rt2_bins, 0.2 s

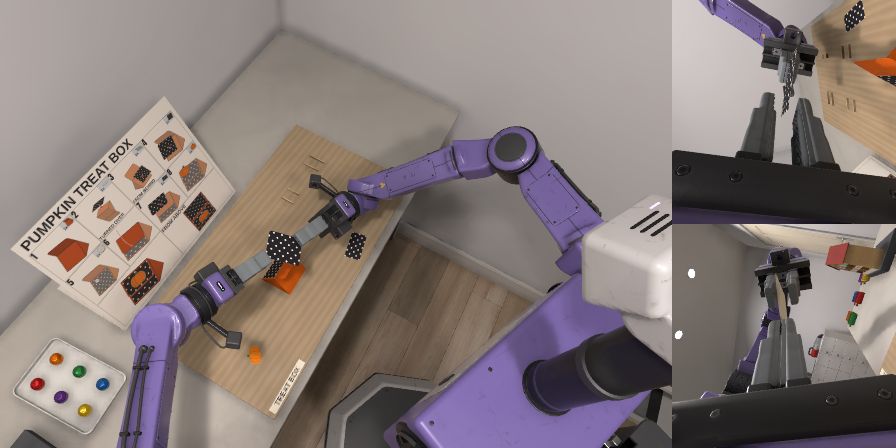R 501 59 210, -14 95 29, 27 32 -91, 0. L 493 158 243, 12 -96 -26, 28 28 -92, 20. Base. Camera 171 313 1074, 32 -34 -88, -61 -79 8

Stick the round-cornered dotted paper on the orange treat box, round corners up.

0 128 128 128 128 128 128 255 126 142 132 128 128 128 201 128 128 128
